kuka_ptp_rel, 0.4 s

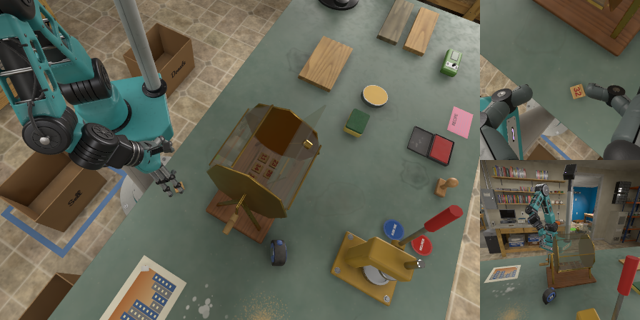R joints -3 15 134 -42 27 31, 316 202 178, -7 60 -80, 99 -8 -15, 48, tips 0 -33 110, 19 85 110, 0 30 109, -19 85 110. Camera 660 259 875, -40 15 -90, 26 96 5

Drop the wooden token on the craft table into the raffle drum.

PTP_REL {A1 2.13, A2 15.45, A3 4.96, A4 1.70, A5 -15.36, A6 -28.95}
GRIP(42.4)
SET_thumb({thumb_x 0.0, thumb_y 1.3, thumb_z -0.8})
SET_index({index_x 0.0, index_y -0.5, index_z 0.4})
SET_middle({middle_x 0.0, middle_y -1.2, middle_z 0.0})
SET_ring({ring_x 0.0, ring_y -0.5, ring_z 0.4})
